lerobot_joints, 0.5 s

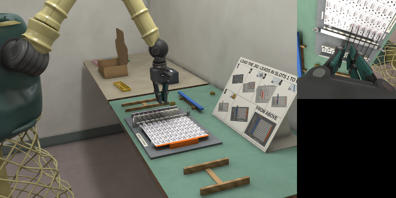R joints 143 8 -36 123 -143 27 -128, 516 -529 117, 1 0 -100, -86 51 0, 13. Torso joints 605. Base. Camera -598 -1501 642, 68 65 -33, 67 -74 -7
{"j1.pos": 142.9, "j2.pos": 7.7, "j3.pos": -36.2, "j4.pos": 123.2, "j5.pos": -142.6, "j6.pos": 26.7, "j7.pos": -127.8, "grip.pos": 12, "t1.pos": 605.1, "forward.pos": 0.0, "left.pos": 0.0, "turn_left.pos": 0.0}

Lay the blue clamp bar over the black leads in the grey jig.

{"j1.pos": 138.6, "j2.pos": -1.0, "j3.pos": -37.0, "j4.pos": 111.1, "j5.pos": -140.8, "j6.pos": 40.6, "j7.pos": -119.7, "grip.pos": 39, "t1.pos": 604.4, "forward.pos": 0.0, "left.pos": 0.0, "turn_left.pos": 0.0}
